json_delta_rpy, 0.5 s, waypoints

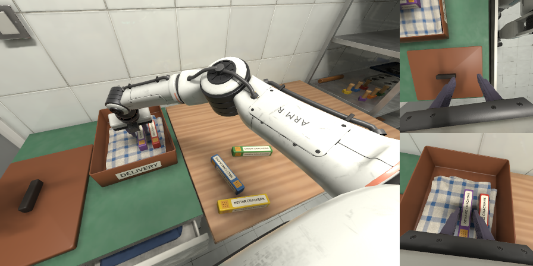R 681 5 50, 47 -3 -88, -6 -100 1, 41. L 440 338 182, 0 0 -100, -100 0 0, 66. Base. Head -25 44. Camera 145 -35 498, 65 -30 -70, -42 -91 0

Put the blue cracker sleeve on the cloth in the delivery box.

{"right": {"position": {"x": -31.8, "y": -25.8, "z": 70.2}, "rotation": {"roll": 0.1, "pitch": -0.1, "yaw": 0.0}, "grip": 0.44}, "left": {"position": {"x": -0.1, "y": -0.1, "z": 0.1}}}
